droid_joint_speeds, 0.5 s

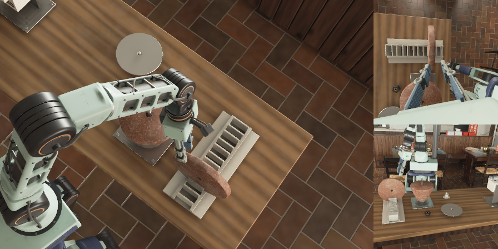R joints 9 15 3 113 -22 55 -114, 437 -133 261, -5 -29 -96, -86 -48 19, 33. Torso joints 405. Base. Camera 116 -355 1563, 27 20 -94, 77 -64 8

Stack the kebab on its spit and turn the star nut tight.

[0.47, 0.16, -0.05, -0.34, 0.62, 0.08, -0.44, 0.76, 0.000, 0.000, 0.000, 0.000]
